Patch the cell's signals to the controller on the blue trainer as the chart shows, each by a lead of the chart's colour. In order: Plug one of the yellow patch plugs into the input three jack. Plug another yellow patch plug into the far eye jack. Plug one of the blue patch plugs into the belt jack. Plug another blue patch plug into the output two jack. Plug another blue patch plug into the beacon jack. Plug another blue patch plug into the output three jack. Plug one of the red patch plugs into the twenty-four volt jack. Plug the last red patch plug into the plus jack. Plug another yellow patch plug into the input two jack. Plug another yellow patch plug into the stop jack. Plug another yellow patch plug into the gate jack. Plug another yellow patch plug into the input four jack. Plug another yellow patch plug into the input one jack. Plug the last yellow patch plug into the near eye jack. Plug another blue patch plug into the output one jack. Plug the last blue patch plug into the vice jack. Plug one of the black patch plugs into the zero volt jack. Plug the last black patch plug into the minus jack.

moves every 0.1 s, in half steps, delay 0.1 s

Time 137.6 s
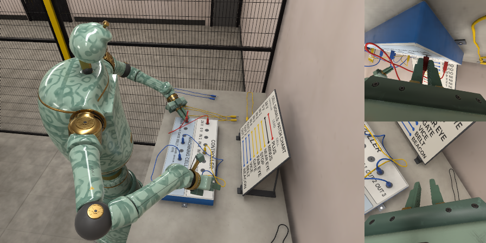C541 R527708393566570526572449453021e438650331 L499737523553547429580500560012e406691589

hold
hold
hold
L498506501501500502500
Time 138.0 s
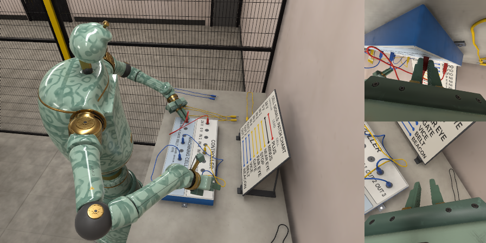C541 R527708393566570526572449453021e438650331 L499738523552548429580500559012e407691589

L500502500500500500500
L500498500
L500496500497500500500
hold
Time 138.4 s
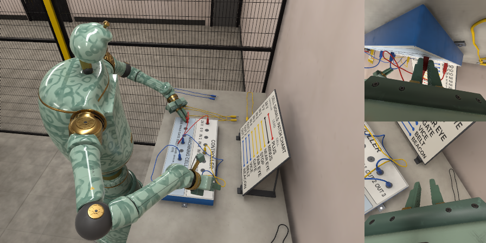C541 R527708393566570526572449453021e438650331 L499738523552548429580500559012e406691589

hold
hold
L500498500
L500500500500500500510
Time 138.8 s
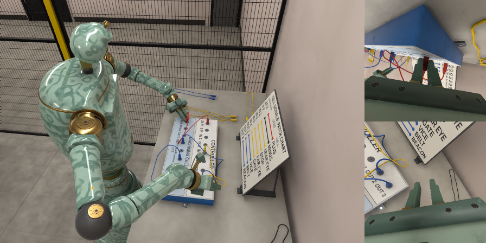C541 R527708393566570526572449453021e438650331 L499738523552547429580501559012e406692589

hold
L495498504
L482482522
L468460540
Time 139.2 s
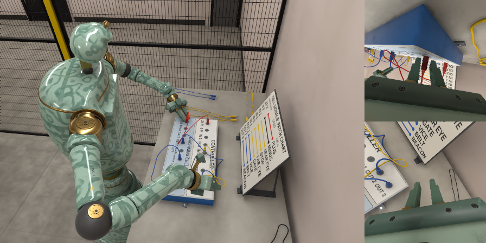C541 R527708393566570526572449453021e438650331 L499737524552547429580501559022e406691589

L467430542
L472408532
L478396527
L481396525
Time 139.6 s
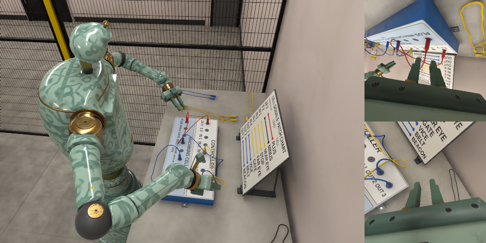C541 R527708393566570526572449453021e438650331 L493721532553547429580500560022e400678597

L487408516
L491428507
L495460504
hold
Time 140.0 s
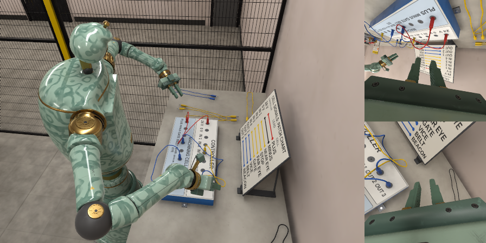C541 R527708393566570526572449453021e438650331 L490703536552547429580500559022e397660603

L500498500
hold
B500500499
B500504492
B500511480
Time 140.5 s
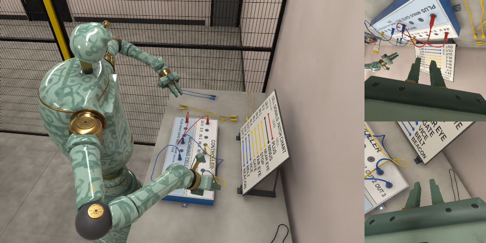C541 R527708393566570526572449452021e438650331 L490703536552547429581500559022e397658603

B501518465
B501525452
B502530441
B502534433
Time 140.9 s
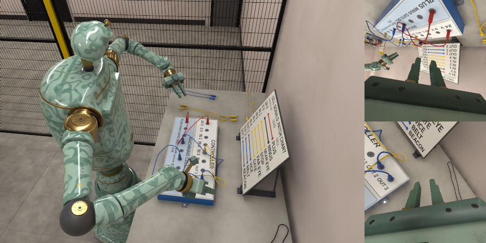C541 R519708388569570519567449446021e425650335 L496703533545547424586500551022e410658609

B502537427
B503538426
B503537428
L502500499 B502534434
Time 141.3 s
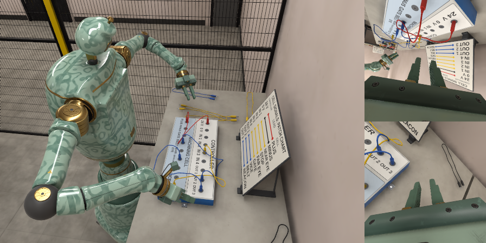C541 R500708379571570504554449433021e397650347 L508703526528547416595500532022e440658618

B501530442
B501524453
B501517466
B500509482
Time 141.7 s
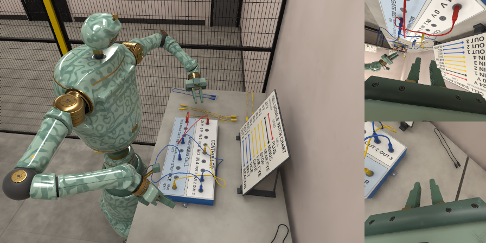C541 R483708375571570492542449425021e376650361 L517703518513547413599500515022e466658621

hold
hold
hold
hold
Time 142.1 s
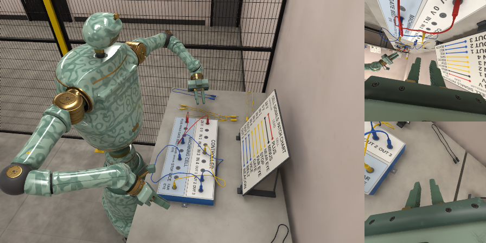C541 R480708374571570490539449423021e373650364 L518703516510547412599500512022e470658621

hold
hold
hold
L517512509506506485500
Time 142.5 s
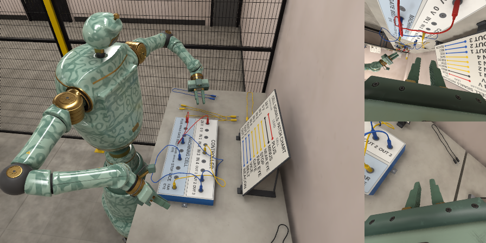C541 R480708374570570490539449423021e373650364 L518703517510547412599500512022e470658621

L538526519512510470500
L549532523519514459500
L549530523525518454500
L549516523528520452500
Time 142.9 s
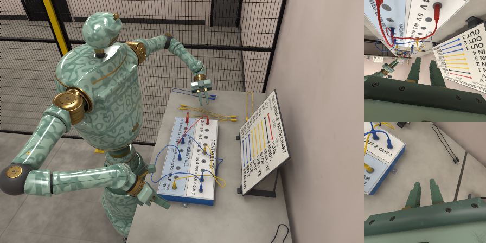C541 R480708374570570490539449423021e373650364 L525707520514551415598481505022e471663620

L549502523528520452500
L547496524530522454500
L547496524531522455500
L547498524534522455500
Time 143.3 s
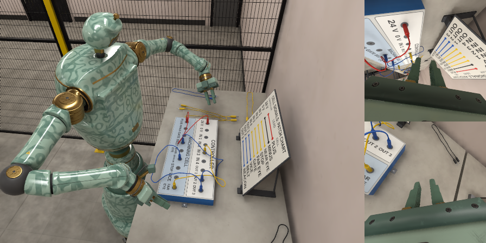C541 R480708374570570490539449423021e373650364 L535709524521562425585450482022e473666617

L546500522536522459500
L546504522537522460500
L546508522537522460500
L546514522539522462500
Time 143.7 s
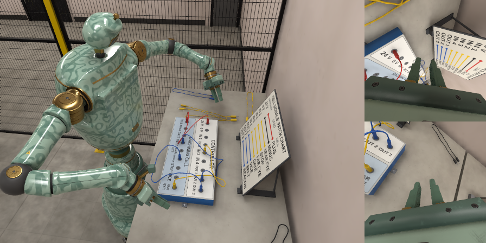C541 R480708374570570490539449423021e373650364 L547710530532573439557434451022e477669613

L546520522541522465500
L545528521542522466500
L546536522544522465500
L546544522545524467500
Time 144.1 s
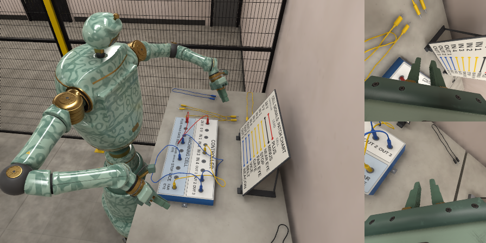C541 R480708374570570490539449423021e373650364 L555714534541579454533440427022e480673610

L546550522545522470500
L545570521544520472500
L541586519541518475500
L528584513528512483500
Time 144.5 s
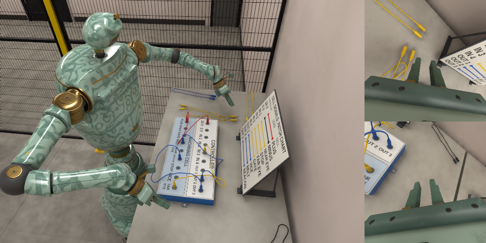C541 R480708374570570490539449423021e373650364 L565726539553580472507463407022e483680603

L515570509514506492500
L504542505505502496500
L498516501
hold
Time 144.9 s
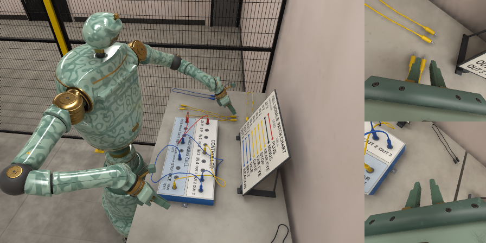C541 R480708374570570490539449423021e373650364 L570740541558579480499476403022e483686598

hold
L502512496500500497500
L501524492499502496500
L500532490499502496500
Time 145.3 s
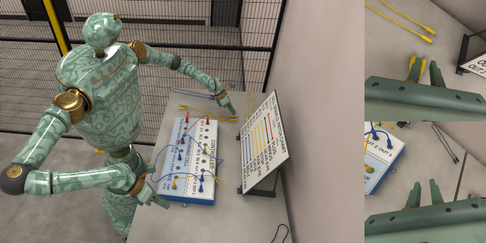C541 R480708374570570490539449423021e373650364 L570743540559578480498476403022e482688597

L501532492499500496500
L501528492500500497500
L499522493
L499516496
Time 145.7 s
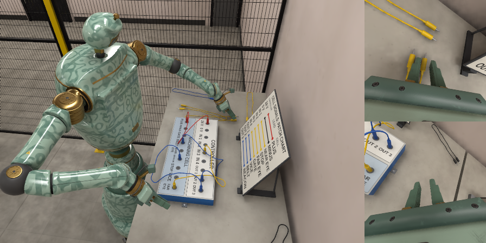C541 R480708374570570490539449423021e373650364 L570749539560577479497476403022e482691595

L499510498
L500504500
hold
hold
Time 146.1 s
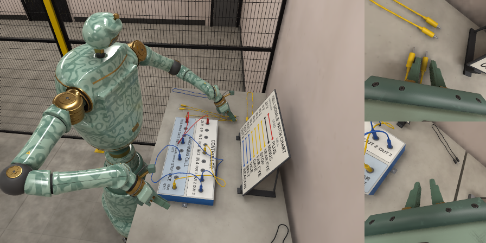C541 R480708374570570490539449423021e373650364 L570751538560577479497476403022e482692594

hold
hold
L497502500
L496506498500500500478
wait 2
